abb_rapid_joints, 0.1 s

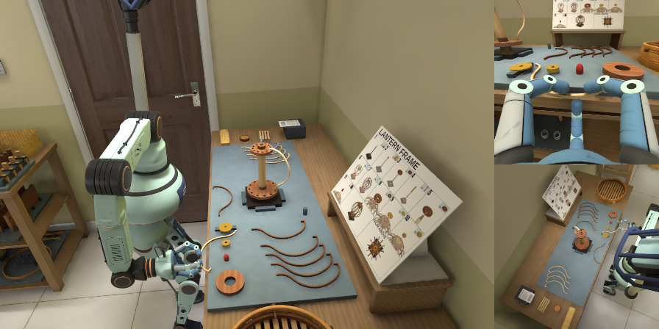R joints 93 82 99 81 95 -62, 184 -380 27, 100 10 0, 9 -86 -50, 25, tips 0 -21 132, 18 10 132, -18 11 132. Torso joints 307. Base. Camera 318 -1151 851, 4 85 -52, 100 -7 -5
MoveAbsJ [92.8,81.9,99.5,81.3,95.3,-61.9], vmax, fine, tool0;
g_MoveTo 25.3;
Set_thumb [0.0,-20.7,132.3];
Set_index [17.8,10.3,132.2];
Set_middle [-17.7,10.5,132.3];
Set_torso [307.1];
Set_base [0.0,0.0,0.0];

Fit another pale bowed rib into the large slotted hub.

MoveAbsJ [93.0,81.9,99.5,81.2,95.3,-62.0], vmax, fine, tool0;
g_MoveTo 25.5;
Set_thumb [0.0,-20.8,132.2];
Set_index [18.8,9.9,132.2];
Set_middle [-18.0,10.9,132.0];
